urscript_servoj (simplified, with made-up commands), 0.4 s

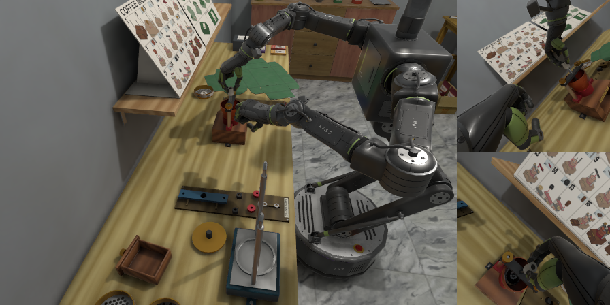R joints 99 18 -93 84 66 -71 63, 582 -1 227, -1 2 -100, 99 15 -1, 12, tips 15 32 124, 23 59 125, 5 60 125, -10 43 56, -22 42 51. L joints 76 74 -82 123 42 -28 46, 510 213 218, 44 -24 -87, -76 41 -50, 12, tips 17 -27 106, 18 -66 108, 6 -44 74, -10 -40 66, -22 -39 60. Torso joints 358. Base. Camera 448 977 760, 11 -74 -66, -99 -14 0
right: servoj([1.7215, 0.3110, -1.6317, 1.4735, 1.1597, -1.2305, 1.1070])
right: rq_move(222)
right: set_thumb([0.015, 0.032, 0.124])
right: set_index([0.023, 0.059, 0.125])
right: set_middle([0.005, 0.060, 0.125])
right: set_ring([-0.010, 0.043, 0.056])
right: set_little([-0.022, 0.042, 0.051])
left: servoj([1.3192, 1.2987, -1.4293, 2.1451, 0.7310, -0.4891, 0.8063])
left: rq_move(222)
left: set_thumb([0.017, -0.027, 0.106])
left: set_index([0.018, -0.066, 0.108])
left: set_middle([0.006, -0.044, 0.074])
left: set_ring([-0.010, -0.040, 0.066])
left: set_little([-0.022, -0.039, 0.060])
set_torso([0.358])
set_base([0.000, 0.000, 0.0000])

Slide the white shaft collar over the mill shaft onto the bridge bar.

right: servoj([1.7117, 0.3123, -1.6359, 1.4750, 1.1494, -1.2232, 1.1111])
right: rq_move(255)
right: set_thumb([0.016, 0.048, 0.119])
right: set_index([0.021, 0.050, 0.122])
right: set_middle([0.005, 0.054, 0.122])
right: set_ring([-0.011, 0.042, 0.056])
left: rq_move(221)
left: set_ring([-0.010, -0.041, 0.065])
left: set_little([-0.021, -0.040, 0.060])
